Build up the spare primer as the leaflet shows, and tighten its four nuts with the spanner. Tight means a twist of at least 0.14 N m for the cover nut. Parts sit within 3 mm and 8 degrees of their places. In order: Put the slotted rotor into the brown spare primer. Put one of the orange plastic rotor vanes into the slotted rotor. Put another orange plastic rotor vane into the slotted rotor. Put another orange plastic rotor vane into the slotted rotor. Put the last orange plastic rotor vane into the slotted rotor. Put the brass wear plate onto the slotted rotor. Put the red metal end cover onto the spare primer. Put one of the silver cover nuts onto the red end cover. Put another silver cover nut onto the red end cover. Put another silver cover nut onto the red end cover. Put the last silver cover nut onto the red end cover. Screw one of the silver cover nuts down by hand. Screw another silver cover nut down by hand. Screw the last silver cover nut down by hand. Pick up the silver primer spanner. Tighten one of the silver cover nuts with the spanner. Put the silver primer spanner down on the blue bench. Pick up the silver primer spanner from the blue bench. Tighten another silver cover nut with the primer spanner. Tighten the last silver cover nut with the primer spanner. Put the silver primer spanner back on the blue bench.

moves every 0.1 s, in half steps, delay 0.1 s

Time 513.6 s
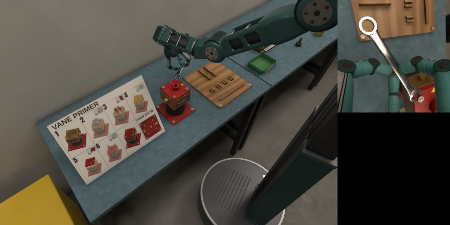C552 R512698479541591493504491401012t500487635i515509637m488507635e541631427

hold
hold
hold
R499500498
R496500498499498498500
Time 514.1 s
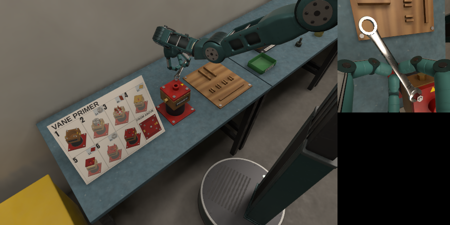C552 R512698479541591493504491401012t500487635i515509637m488507635e541631427

R494500499499496498500
R493498500500494500500
R494498499501492502500
R494500499500488500500
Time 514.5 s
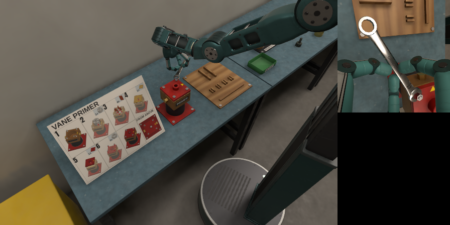C552 R511698479542591495508490401012t500487635i515509637m488507635e541631426

R492500498500486500500
R490500499500486500500
R492500498500488500500
hold
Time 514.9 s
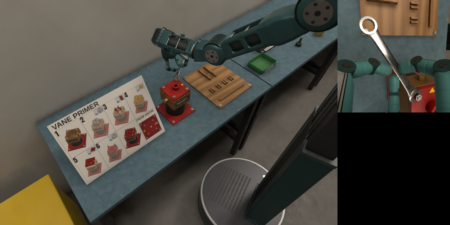C552 R509698478542591499518490402012t500488635i515509637m488507635e541632425

hold
hold
R498500497500496500500
R496502493500494500500
R496502490500494500500
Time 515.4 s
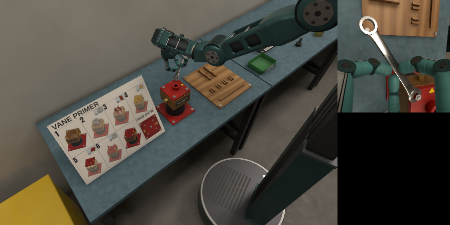C552 R509698478542591500521490403012t500488635i515509637m488507635e542633424

R499500491
R500498493499500503500
R502498496499502503500
R506500499500506504500
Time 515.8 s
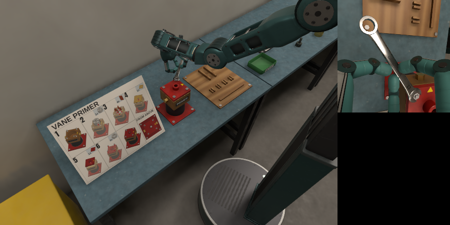C552 R508698476541591501522491403012t500488635i515509637m488507635e543635423

R511500498502512503500
R517500497501522502500
R522500494500532500500
R527500490501536502500
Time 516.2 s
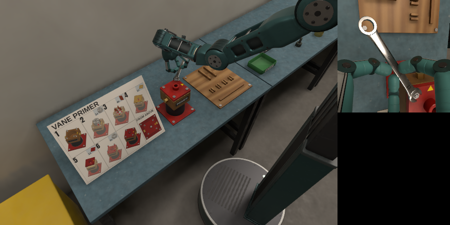C552 R510698476539592496510492401012t500487635i515509637m488507635e543635423

R529500489503536505500
R529500487503536505500
R528500485503538505500
R527500483503538505500
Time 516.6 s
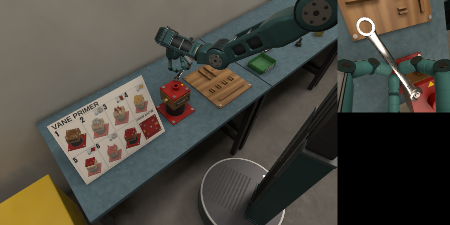C552 R515698474534594489484494401012t500487635i515509637m488507635e546637424

R526502482505534504500
R519502486504522502500
hold
hold
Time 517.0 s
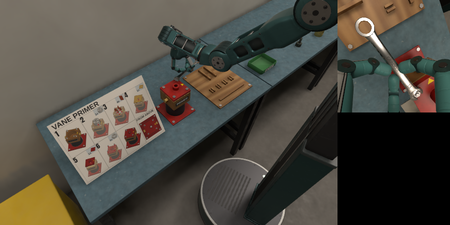C552 R517698472528595486466496406013t500487635i515509637m488507635e548638423

hold
R502502499498490497500
R496502505495480496500
R496502505497484499500
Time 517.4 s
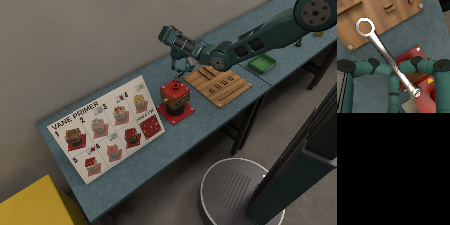C552 R517698472530594486470495405013t500487635i515509637m488507635e547637424

R499500503
R502498503500498500500
R504498507
R506500510
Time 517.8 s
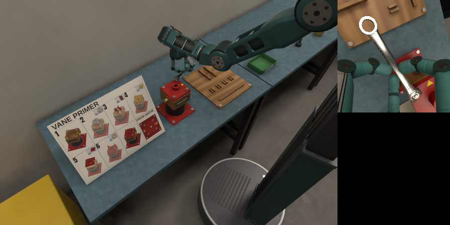C552 R517698473531594486475494403013t500487635i515509637m488507635e547637424

R507500512
R508498514494502494500
R508498516491502489500
R507498515492500491500
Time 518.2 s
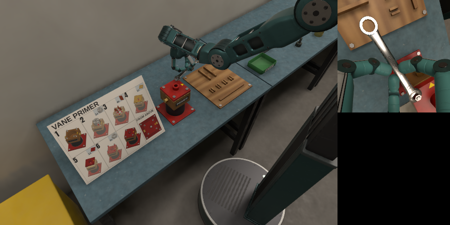C552 R518698475534593484474492404012t500488635i515509637m488507635e545633428

R505500511
R503500505500500500500
hold
hold
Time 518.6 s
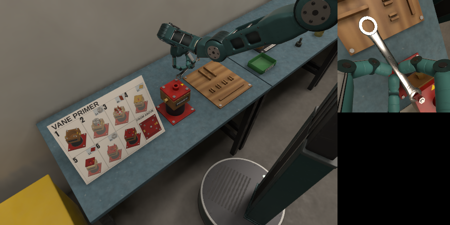C552 R519698477536591481474491404012t500488635i515509637m488507635e544632429

hold
R498492501
R498482501
R500472500
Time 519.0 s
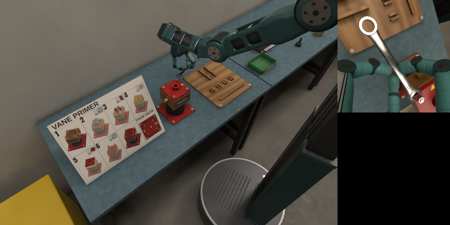C552 R519696477536591482474491404012t500488635i515509637m488507635e544632429

R502466499
R502462499
R500466500
R500480500
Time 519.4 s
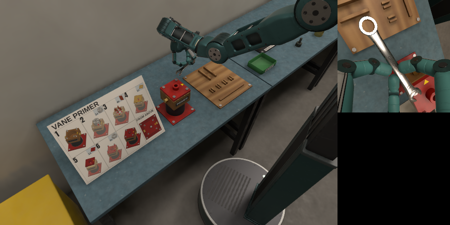C552 R519689477536592482474491404012t500488635i515509637m488507635e545633428

R500492500
hold
hold
hold
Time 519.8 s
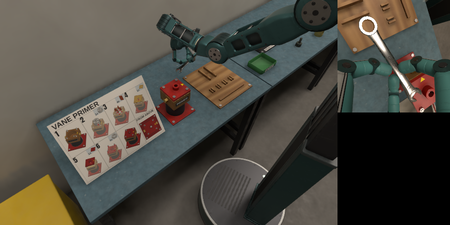C552 R519688477536591482474491404012t500488635i515509637m488507635e545633428

B493500492
B482500477
B469501460
R511494498 B459502447
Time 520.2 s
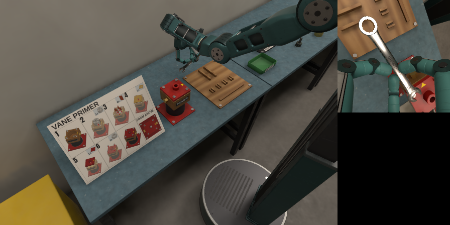C552 R530688479536591479468491406012t500488635i515509637m488507635e554633428

B451503438
R509496496501502502500 B446503433
B444504431
B446503432
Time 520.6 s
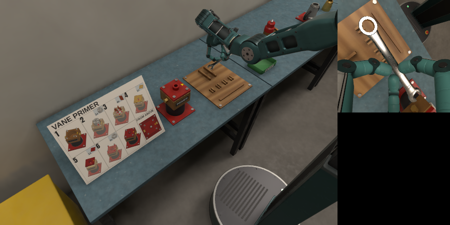C552 R571688478530592473449491414012t500488635i515509637m488507635e583633425

B451503439
B459502449
B469501461
R495502504 B481501477
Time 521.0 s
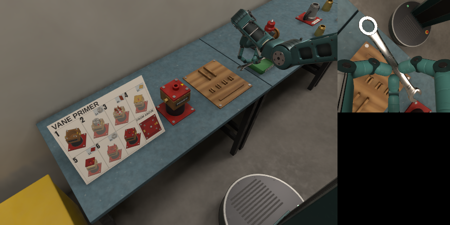C552 R602687471525592469436491423012t500488635i515509637m488507635e605633417

B494500489
R489502505498498499500 B507500489
B519500476
R497504508 B529499458
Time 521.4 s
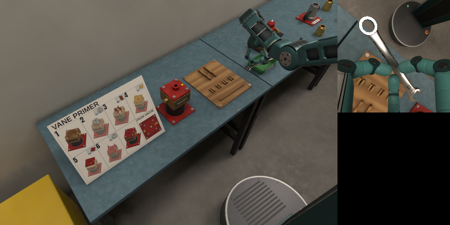C552 R607687476524591467432491427012t500488635i515509637m488507635e607633420

R503504507 B538499443
R506502506 B544498434
B547497428
R501500503500502500500 B547497427
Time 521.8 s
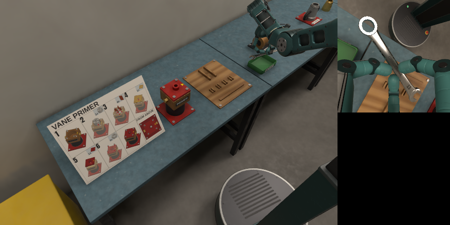C552 R623688496518591463421491440012t500488635i515509637m488507635e614633442

B545497433
B540498441
B532498452
B522499466
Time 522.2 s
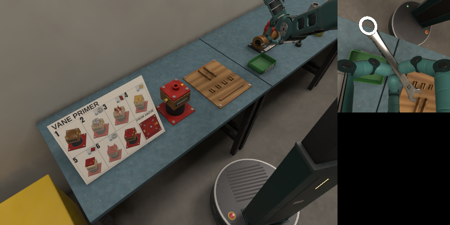C552 R642688513510591461411491456012t500488635i515509637m488507635e623633461

B512499483
R497496493
R495496493
hold
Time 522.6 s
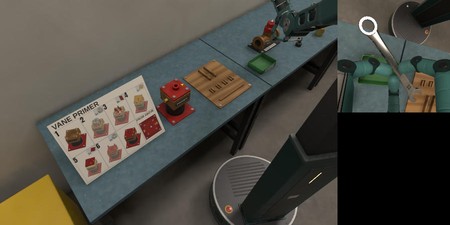C552 R645688515509591460410491458012t500488635i515509637m488507635e625633465

R500500500500498500500
hold
hold
R500500500
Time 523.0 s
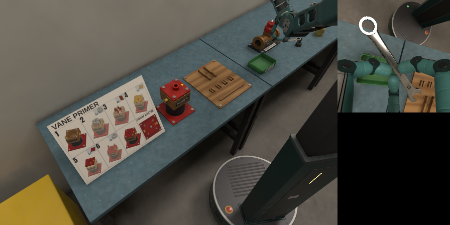C552 R645688515509591460410491457012t500488635i515509637m488507635e625633464

hold
hold
R496500499
R482508499501502506500
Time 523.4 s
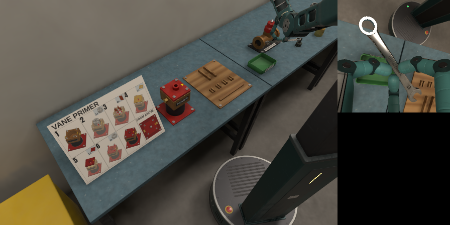C552 R645688515510591461410491457012t500488635i515509637m488507635e625633464

R460518496502506512500
R437526490501508516500
R415530486502512523500
R404530483502514525500
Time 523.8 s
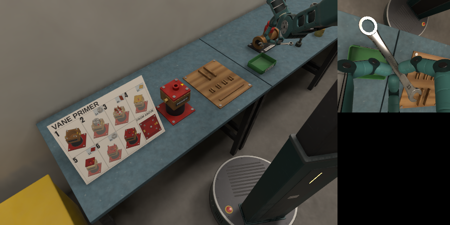C552 R632693513496592462409480463012t500488635i515509637m488507635e622634463

R400528480500516526500
R398524480500516526500
R398520480498518524500
R398514478498520524500
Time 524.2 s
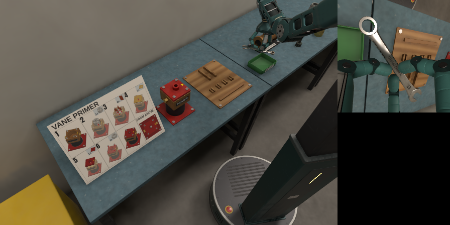C552 R609699509475590463411464474012t500488635i515509637m488507635e618636460

R397510473496520524500
R397506473495520521500
R397502473495522519500
R397498472493522517500
